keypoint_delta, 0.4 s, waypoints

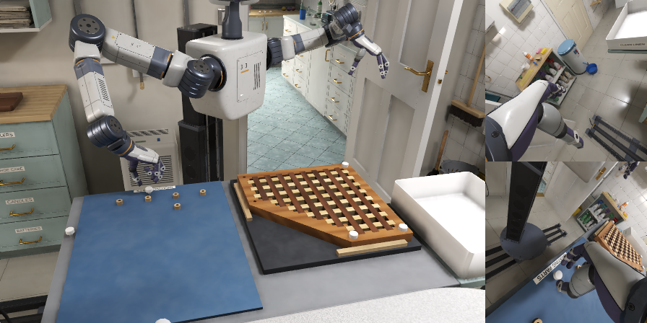R -291 640 1058, 0 100 0, 82 0 57, 32, tips 15 23 124, 24 70 125, 7 70 125, -10 40 66, -21 39 59. L 464 421 1464, 0 100 0, -95 0 31, 96, tips 15 12 123, 21 -106 124, 4 -106 125, -13 -107 122, -28 -104 102. Base. Camera 700, 0 48 88, 100 -1 0

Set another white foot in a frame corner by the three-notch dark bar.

R502519499499501501500501500t500501500m500499500r500500499l500500500 L501500500500501500500500500 B500500500
